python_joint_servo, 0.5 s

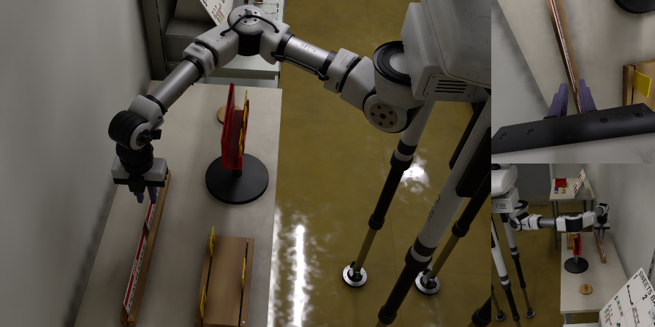R joints 32 98 -97 92 -82 83 -30, 773 127 883, -1 0 -100, -100 3 1, 20. Torso joints 623. Base. Camera 507 808 1845, 4 -64 -77, -100 -6 1
arm.servo_j([0.566, 1.704, -1.693, 1.610, -1.429, 1.448, -0.519])
arm.gripper.move(0.020)
torso.move(0.623)
base.move(0.000, 0.000, 0.000)

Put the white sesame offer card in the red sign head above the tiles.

arm.servo_j([0.564, 1.691, -1.704, 1.610, -1.446, 1.433, -0.527])
